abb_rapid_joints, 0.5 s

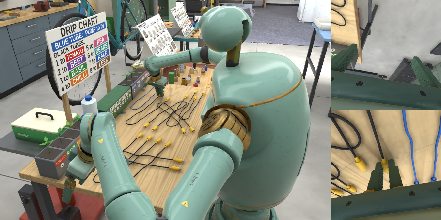R joints 92 63 -89 86 108 -111 166, 520 -485 27, -8 -29 -95, 96 -27 0, 13. L joints 58 82 -32 132 109 -104 79, 459 359 166, 43 -1 -90, 0 100 -1, 110. Torso joints 231. Base. Camera 63 799 692, 28 -83 -49, -95 -31 -2
T_ROB_R: MoveAbsJ [91.6,63.1,-89.4,85.5,108.1,-111.5,165.6], vmax, fine, tool0;
T_ROB_R: g_MoveTo 12.5;
T_ROB_L: MoveAbsJ [57.9,81.5,-31.8,131.8,109.2,-104.2,78.6], vmax, fine, tool0;
T_ROB_L: g_MoveTo 110.0;
Set_torso [230.7];
Set_base [0.0,0.0,0.0];

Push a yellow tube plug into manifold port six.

T_ROB_R: MoveAbsJ [89.9,61.3,-84.8,93.2,100.3,-107.1,137.9], vmax, fine, tool0;
T_ROB_R: g_MoveTo 0.0;
